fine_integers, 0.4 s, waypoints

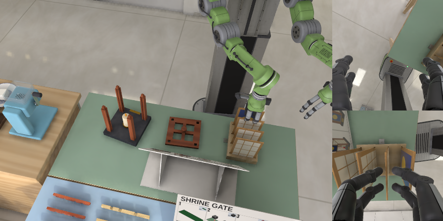R 468 -6 981, -1 0 -100, -99 12 1, 16, tips 18 -16 147, 18 16 146, -18 16 146, -18 -16 147. L 427 290 1010, 0 0 -100, 32 -95 0, 126, tips 18 74 147, 18 -74 147, -18 -74 147, -18 74 147. Base. Camera 1245 -310 2031, -59 -5 -80, -9 100 0
46818,-624,98104,20801,-23475,-129,1566,1835,-1592,14661,1842,1573,14631,-1842,1568,14647,-1842,-1601,14656,42695,29045,101026,30973,5074,64,12610,1842,7400,14658,1842,-7408,14654,-1842,-7407,14654,-1842,7407,14654,0,0,0

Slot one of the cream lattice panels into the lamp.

46966,-696,95688,20940,-23428,-40,856,1835,-1093,14661,1842,1175,14631,-1842,1069,14648,-1842,-1101,14656,42699,29049,101019,30983,5076,69,12610,1842,7401,14657,1842,-7409,14653,-1842,-7408,14653,-1842,7408,14653,-9,-17,-1
